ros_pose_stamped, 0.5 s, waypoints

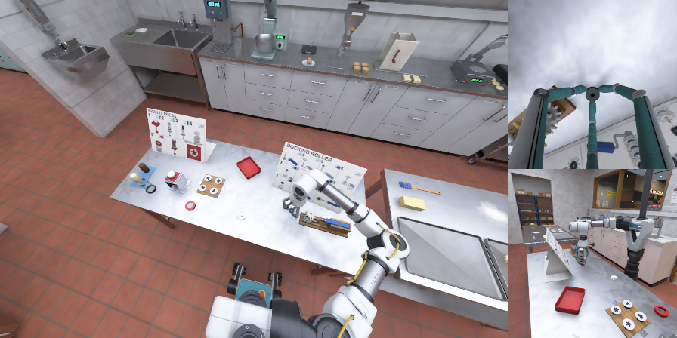R 526 -133 15, 0 0 -100, 96 28 0, 31, tips 0 -22 199, 19 11 200, -18 11 200. Camera 150 7 953, 54 12 -83, 20 -98 0
pose: {position: {x: 0.5259, y: -0.1326, z: 0.0147}, orientation: {x: -0.599, y: -0.801, z: 0.000, w: 0.000}}
gripper: {position: 0.0306}
thumb: {thumb_x: 0.0000, thumb_y: -0.0219, thumb_z: 0.1994}
index: {index_x: 0.0187, index_y: 0.0111, index_z: 0.1998}
middle: {middle_x: -0.0184, middle_y: 0.0109, middle_z: 0.1998}

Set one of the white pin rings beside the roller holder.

pose: {position: {x: 0.5151, y: -0.1574, z: 0.1102}, orientation: {x: -0.623, y: -0.783, z: -0.002, w: 0.001}}
gripper: {position: 0.0497}
thumb: {thumb_x: 0.0000, thumb_y: -0.0309, thumb_z: 0.1994}
index: {index_x: 0.0267, index_y: 0.0161, index_z: 0.1998}
middle: {middle_x: -0.0275, middle_y: 0.0159, middle_z: 0.1998}
